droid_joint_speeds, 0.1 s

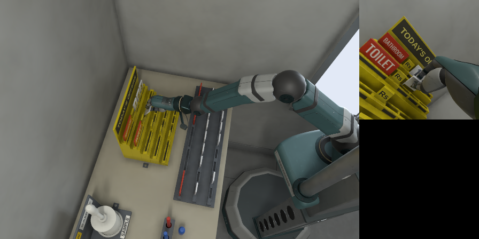R joints -60 49 91 -31 -5, 421 652 178, 32 45 -83, 35 76 55, 0, tips 16 40 124, 17 56 125, 6 45 62. Torso joints 703. Base. Camera -200 691 1245, 45 -13 -88, -22 -98 3

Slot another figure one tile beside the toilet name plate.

[-0.01, 0.04, 0.02, -0.09, 0.00, 1.00, 0.000, 0.000, 0.000, 0.000, 0.000, 0.000, 0.000, 0.000, 0.000, 0.000, 0.000, 0.000, 0.00]
